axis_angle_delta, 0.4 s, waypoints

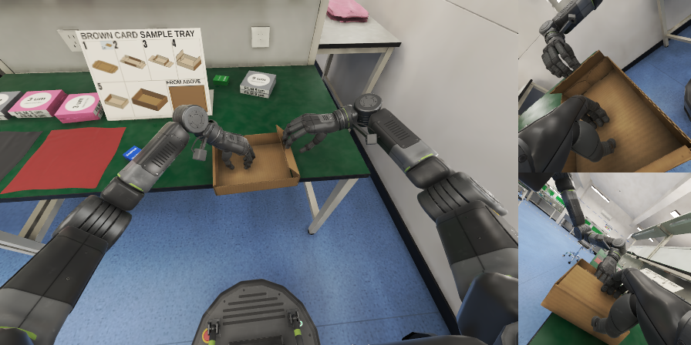R 550 -172 83, -3 55 -84, -5 84 55, 49, tips 15 15 124, 21 77 125, 4 80 125, -13 80 122, -27 81 109. L 541 11 17, 0 -1 -100, -5 100 -1, 31, tips 15 -23 124, 21 -70 125, 4 -70 125, -12 -70 121, -28 -72 109. Base. Head -6 46. Camera 146 -10 530, 57 -7 -82, -10 -99 1

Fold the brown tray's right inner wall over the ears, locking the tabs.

right position: 0.0 1.0 -0.6; rotation: -0.99 -0.02 0.12 3.6; gripper: 5.1; thumb: 0.0 0.0 0.0; index: 0.0 0.5 0.1; middle: 0.0 0.0 0.1; ring: 0.0 0.0 0.0; little: 0.0 0.0 0.0
left position: -0.1 0.0 -1.4; rotation: 0.88 0.04 -0.47 0.6; gripper: 2.8; thumb: -0.4 -0.4 0.1; index: 0.0 0.0 0.0; middle: 0.0 0.0 0.0; ring: 0.0 0.0 0.0; little: 0.0 0.0 0.0
base: 0.0 0.0 0.0
head: -0.1 0.0
